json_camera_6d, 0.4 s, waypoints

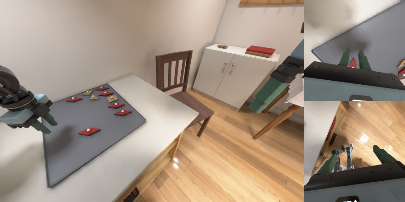R 279 11 210, 0 75 66, 100 1 -1, 110. L -402 102 398, 0 75 66, -4 -66 75, 27. Base. Head 0 41. Camera 421, 0 -75 -66
{"right": {"position": [0.279, 0.011, 0.210], "rotation": [0.009, -0.658, 0.753, 1.000, 0.005, -0.007], "gripper": 0.110}, "left": {"position": [-0.402, 0.102, 0.398], "rotation": [-0.999, 0.028, -0.029, -0.040, -0.659, 0.752], "gripper": 0.027}, "base": [0.000, 0.000, 0.000], "head": [0.009, 0.718]}

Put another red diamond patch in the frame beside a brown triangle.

{"right": {"position": [0.279, 0.011, 0.209], "rotation": [0.009, -0.658, 0.753, 1.000, 0.006, -0.007], "gripper": 0.110}, "left": {"position": [-0.269, 0.052, 0.454], "rotation": [-0.999, 0.029, -0.029, -0.041, -0.659, 0.751], "gripper": 0.027}, "base": [0.000, 0.000, 0.000], "head": [0.009, 0.718]}
